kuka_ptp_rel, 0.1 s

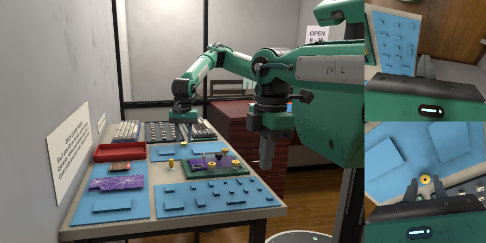R joints 116 41 -122 107 -75 72 -18, 565 -210 32, 0 0 -100, 97 -25 0, 35. L joints 124 58 -108 125 110 -89 65, 447 257 137, 1 0 -100, -2 100 0, 0. Torso joints 465. Base. Camera 692 735 377, -12 -95 -27, -99 13 -1

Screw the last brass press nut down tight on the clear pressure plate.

R: PTP_REL {A1 -0.40, A2 -0.07, A3 -0.10, A4 -0.04, A5 -0.35, A6 -0.32, A7 0.11}
L: GRIP(0.4)
